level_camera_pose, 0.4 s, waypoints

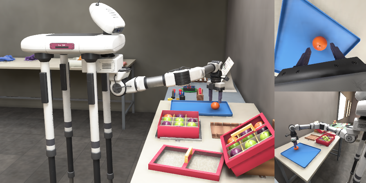R 495 563 2054, 1 100 -1, 58 -1 -81, 65. Base. Camera 1481, 0 24 97, 100 1 0
R624641764501600499558499419065 B500500500

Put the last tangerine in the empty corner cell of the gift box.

R624647764501600499558499419059
